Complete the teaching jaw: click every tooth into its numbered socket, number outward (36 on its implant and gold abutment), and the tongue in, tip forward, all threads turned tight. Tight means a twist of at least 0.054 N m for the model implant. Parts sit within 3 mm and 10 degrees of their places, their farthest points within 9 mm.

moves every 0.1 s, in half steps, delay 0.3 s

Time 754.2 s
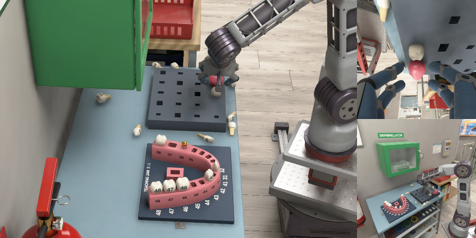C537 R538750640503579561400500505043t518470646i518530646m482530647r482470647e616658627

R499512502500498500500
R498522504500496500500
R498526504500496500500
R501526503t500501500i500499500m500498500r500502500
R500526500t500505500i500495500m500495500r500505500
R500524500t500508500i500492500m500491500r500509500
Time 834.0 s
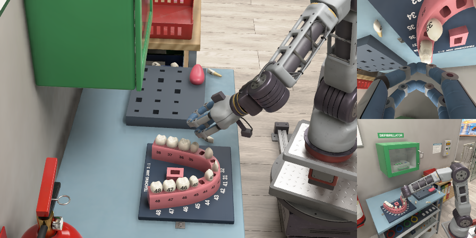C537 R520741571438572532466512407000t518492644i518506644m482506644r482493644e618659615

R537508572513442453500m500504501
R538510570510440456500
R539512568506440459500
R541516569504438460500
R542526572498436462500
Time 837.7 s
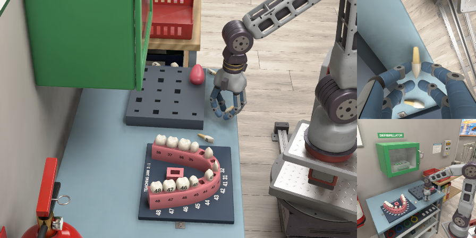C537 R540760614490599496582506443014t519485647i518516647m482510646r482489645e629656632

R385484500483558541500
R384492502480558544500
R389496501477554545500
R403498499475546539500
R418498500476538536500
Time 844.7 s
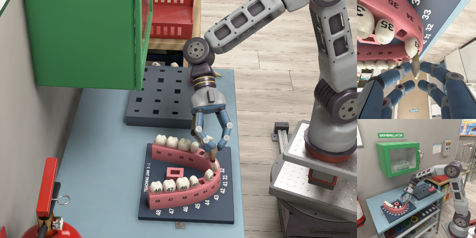C537 R531744550517563424598500522014t519485647i518514647m482510646r482489645e601662622

R500522500
R500528500
R500526500
R500514500
R500506500
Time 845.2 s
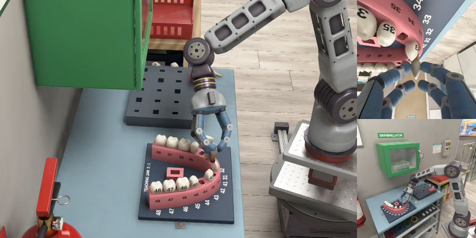C537 R531747550518567428597501525014t519485647i518514647m482510646r482489645e600663621

hold
hold
R500504500
R500510500i500497499
R500512500t500501500i500499500
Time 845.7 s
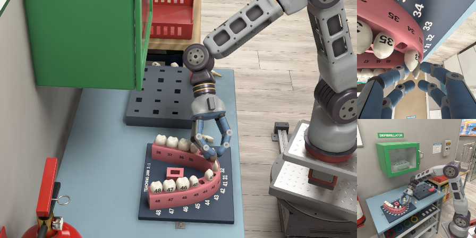C537 R531750550518567428597501525014t519485647i518514647m482510646r482489645e599663621

R500512500t500499500i500501500
Rm500501500r500499500
R499502502496500498500t500499500i500501500m500502500r500498500
R499500502t500499500i500501500
Rt500497500i500503500m500504500r500496500
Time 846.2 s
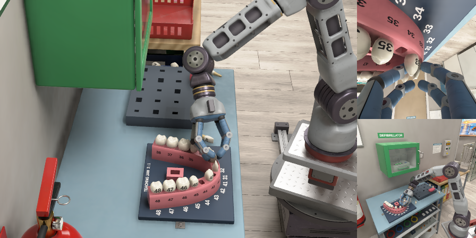C537 R531753550518567428597501525016t519483647i518515647m482510646r482489645e598663621

Rt500495500i500505500m500508501r500494501
Rt500496499r500494501
Rt500499500m500506501r500495501
R500494500t500505500i500495500m500497501r500502501
R500478500t500505500m500495500r500504500
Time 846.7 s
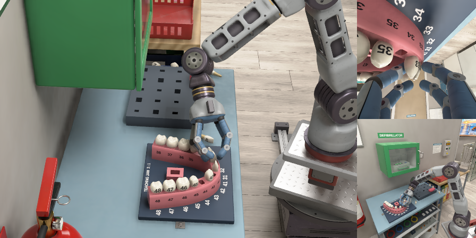C537 R531753551519565427597500525024t519479647i518519647m482516646r482484646e597664621

R501466498t500506500i500494500r500505500
R502468496t500506500i500494500m500494500r500505500
R500478494t500506500i500494500m500495500r500505500
Rt500506500i500494500m500495500r500505500
R501500498t500506500i500493500m500494500r500505500
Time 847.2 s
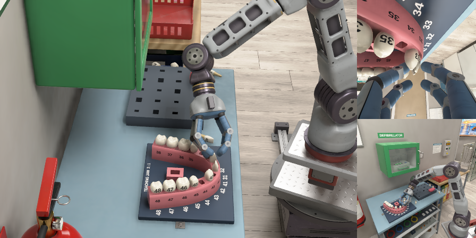C537 R531748550518565427597500525014t519484647i518515647m482514647r482486647e600663622

Rt500506500i500494499m500494500r500505500
R500502500t500505500r500505500
R500502500t500509496i500487494m500488494r500512495
R500506500t500508496i500488495m500489495r500511495
R500510500t500506497
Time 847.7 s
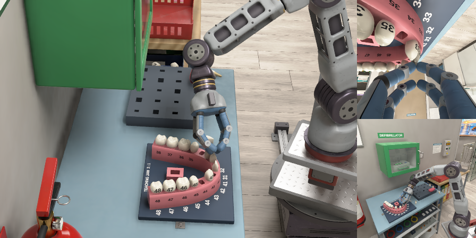C537 R531746550519565427597500525000t519493647i518507647m482506647r482492647e600662622

R500516500r500509496
R500518500
R500522500
R500522500
R498524499
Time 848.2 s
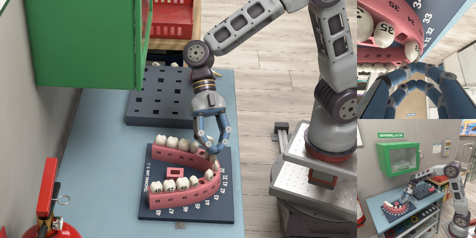C537 R531747550519565427597501525000t518496646i518505646m482505647r482494647e599663621

Ri500489496r500510496
Rt502507497i500487495m500488495r500511495
Ri500486494m500487494r500512494
Rt502508496i500484493m500486493r500513493
R501512498t502509496i500483492m500485492r500515493
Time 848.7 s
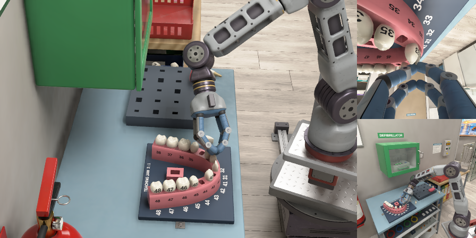C537 R531747550518565427597501525000t516496646i518506647m482505647r482494646e599663621

R501490498i500482492m500484492r500516493
R499470502500496506500t502507496i500484492m500486492r500514493
R498458514498484521500t501492500i500501498m500502498r500498498
R498464530498472536500t501473502i500524501m500524501r500477501
R497480544496458550500t501466501i500535500m500534500r500467500
R497494555496448561500m500531501r500470501
R494504560498444566500i500518499
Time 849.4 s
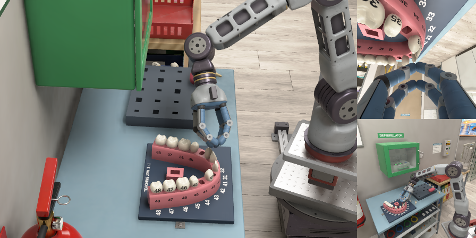C537 R531741553517567428593514535006t518487646i518509646m482509646r482490646e604661623

R494506560498442566500
R492508562501440565500
R492508562502440564500
R489508563502440564500
R485510563504438562500
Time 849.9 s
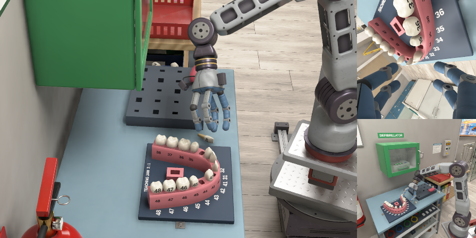C537 R529741569510574433541558570063t518460647i518539647m482540647r482460647e609659628

R483510562507436561500
R483510562508436560500
R480508563508436560500
R477508562509434558500
R475506561511434557500
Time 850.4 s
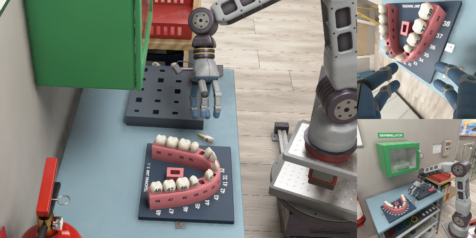C537 R525744586503579439462557573064t518460647i518540646m482540647r482460647e611659631

R475506559512432555500
R475504559512432555500
R472504558515432554500
R472502558515430552500
R471502555518430551500
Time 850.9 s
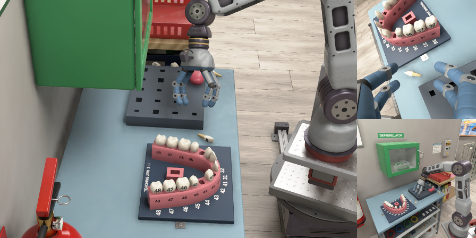C537 R518745602495584446407516533064t518460647i518540646m482540647r482460647e609659633

R471500553519430549500
R473500549519430549500
R473500549519428547500
R474498548522428546500
R476500546525428545500
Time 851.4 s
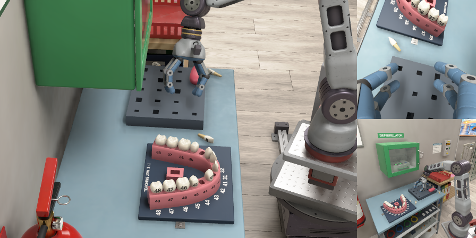C537 R510746617488587453410470469064t518460647i518540646m482540647r482460647e606660636

R477502545525428543500
R480504544526428541500
R482506542526428541500
R483510541529426540500
R485516541530426538500
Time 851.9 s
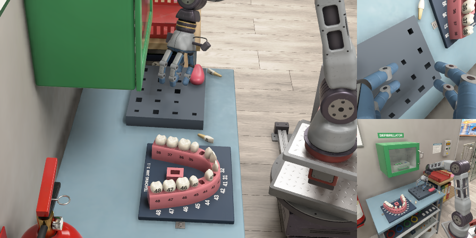C537 R503746630480590461467456417064t518460647i518540646m482540647r482460647e604661638

R488522540530426536500
R490526539531428535500
R491528537531434530500
R493528532526446526500
R496532520517466516500
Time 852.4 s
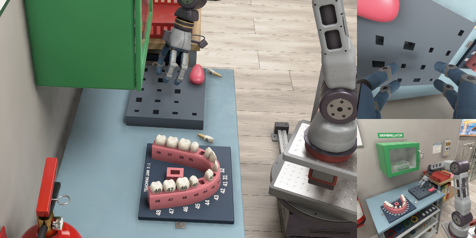C537 R499751641472591468541481411064t518460647i518540646m482540647r482460647e603661640

R500528511510484508500
hold
hold
R500500500500500500500
hold
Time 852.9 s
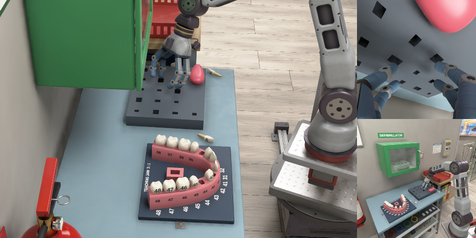C537 R498758646468591472566500425064t518460647i518540646m482540647r482460647e601662641

hold
R499510497
R499520497
R498524499
R498520499
R500514500
R500504500
